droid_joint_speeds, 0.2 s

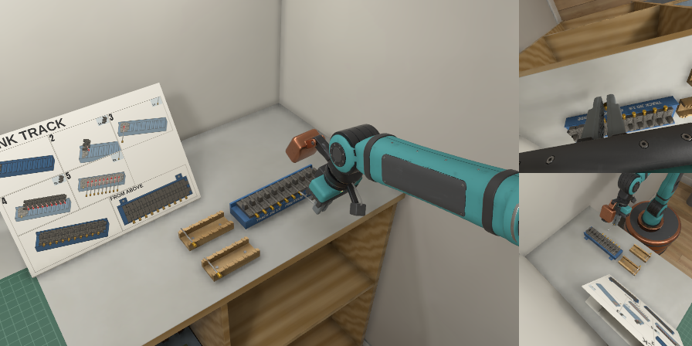R joints -11 -10 119 4 51 -8, 601 115 66, 32 11 -94, -30 95 1, 6. Camera -109 496 824, 73 -24 -64, -32 -95 0

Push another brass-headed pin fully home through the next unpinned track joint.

[0.13, 0.16, -0.01, 0.07, -0.15, -0.18, 1.00]
